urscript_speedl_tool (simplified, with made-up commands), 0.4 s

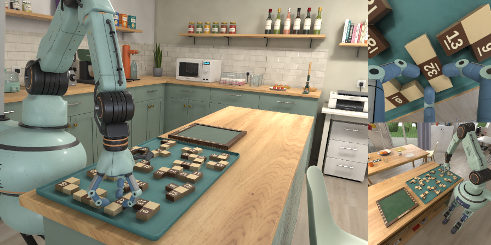R -156 379 646, 1 100 -1, 3 -1 -100, 38, tips 0 -25 133, 25 15 133, -24 13 132. Base. Camera 1245, 1 24 97, 100 -5 0

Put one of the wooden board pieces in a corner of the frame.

speedl(in_tool([0.000, 0.000, 0.000, 0.00, 0.00, 0.00]), a=5)
rq_move(216)
set_thumb([0.000, 0.005, 0.000])
set_index([-0.016, -0.010, -0.006])
set_middle([0.016, -0.007, -0.006])
set_base([0.000, 0.000, 0.000])
